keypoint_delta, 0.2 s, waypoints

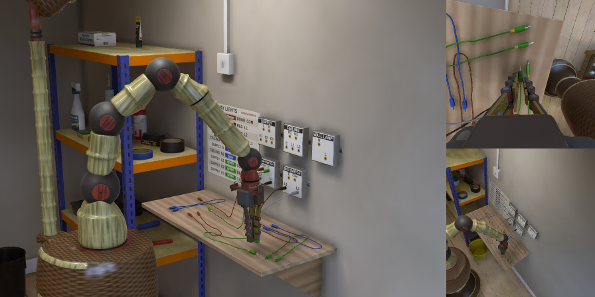R 98 800 1958, 3 100 -2, -69 1 -72, 10. Base. Camera 854, 0 24 97, 100 0 0

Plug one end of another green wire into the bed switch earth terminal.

R488459494497500498509500501 B500500500
